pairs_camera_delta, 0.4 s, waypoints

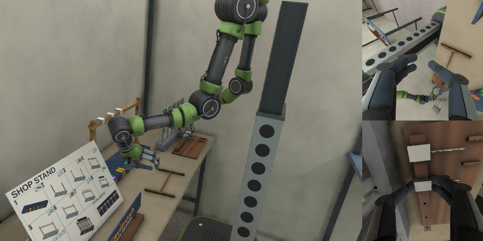R 32 100 1855, -8 94 34, 95 17 -25, 29, tips 0 -23 145, 12 23 146, -12 23 146. L -115 184 1111, 68 55 48, -73 43 54, 22, tips 0 20 145, 12 -19 147, -12 -19 146. Base. Camera 794, 10 -93 -36

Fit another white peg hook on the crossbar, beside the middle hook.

R: position x=+3 y=-25 z=-9 grip=-15 thumb thumb_x=+0 thumb_y=+8 thumb_z=-2 index index_x=+0 index_y=-6 index_z=-2 middle middle_x=+0 middle_y=-6 middle_z=-2 | L: position x=+0 y=+0 z=+0 rotation rx=+0.1 ry=+0.0 rz=+0.0 grip=-1 thumb thumb_x=+0 thumb_y=+0 thumb_z=+0 index index_x=+0 index_y=+0 index_z=+0 middle middle_x=+0 middle_y=+0 middle_z=+0 | base forward=+0 left=+0 turn_left=+0.0
